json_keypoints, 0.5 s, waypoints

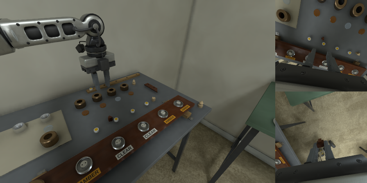R 494 -332 1016, 0 0 -100, -51 -86 0, 19. L 437 328 1012, 0 0 -100, 93 -36 0, 34. Base. Head 24 33. Camera 122 36 1245, 77 34 -54, 40 -91 0
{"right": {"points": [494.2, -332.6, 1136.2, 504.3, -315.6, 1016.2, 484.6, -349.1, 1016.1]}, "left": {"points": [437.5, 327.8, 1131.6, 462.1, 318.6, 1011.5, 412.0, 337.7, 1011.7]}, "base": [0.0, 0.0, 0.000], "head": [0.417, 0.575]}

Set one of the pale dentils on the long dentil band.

{"right": {"points": [494.2, -331.8, 1136.9, 499.6, -323.0, 1016.9, 489.4, -340.2, 1016.8]}, "left": {"points": [435.3, 328.3, 1131.9, 460.2, 319.0, 1011.9, 410.2, 338.1, 1012.0]}, "base": [65.8, -5.0, -0.137]}
